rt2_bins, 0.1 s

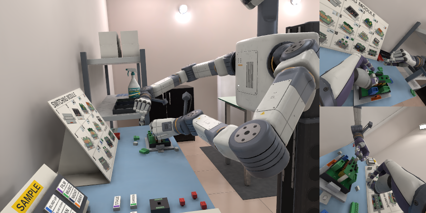R 531 -204 100, 34 55 -77, -7 83 56, 2, tips 16 34 124, 16 58 125, 7 45 64, -10 42 57, -22 41 52. L 467 -95 92, 6 -93 -36, -100 -5 -3, 11, tips 15 -28 125, 15 -65 125, 6 -43 74, -10 -40 66, -21 -39 60. Base. Camera 560 860 351, -11 -98 -18, -99 12 -6

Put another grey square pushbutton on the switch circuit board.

0 124 129 130 122 114 145 255 128 128 128 128 128 128 128 128 128 128 128 128 128 128 128 128 128 128 128 128 128 227 128 128 128 128 128 128 128 128 128 128 128 128 128 128 128 128 128 128
